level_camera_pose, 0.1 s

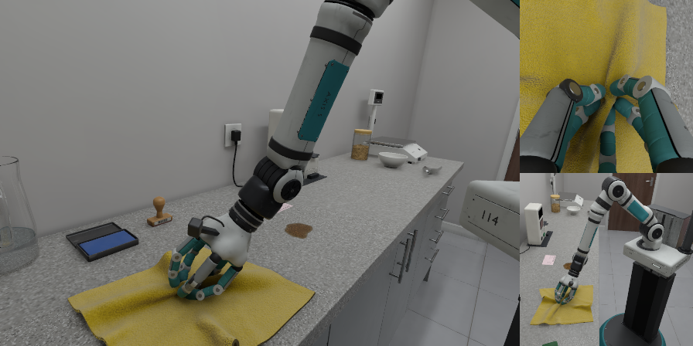R -113 337 437, -61 78 -16, -1 19 98, 16, tips 0 -15 147, 20 -6 147, 11 15 147, -6 13 146, -13 -7 146. Camera 359, 1 27 96, 100 -5 0
R472584359439578484499519598016t500500500i500500500m500500500r500500500l500500500

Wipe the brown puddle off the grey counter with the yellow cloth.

R472585359439578484499519598009t500504500i495502500m497495500r499498500l502503501
